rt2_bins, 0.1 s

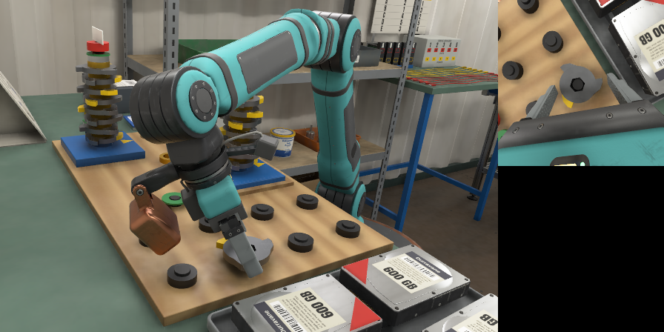R 616 589 906, -45 6 -89, 14 99 0, 94. Camera 833 1107 1255, -35 -86 -38, -93 35 8

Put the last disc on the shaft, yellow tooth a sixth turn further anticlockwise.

0 128 128 128 128 128 128 37
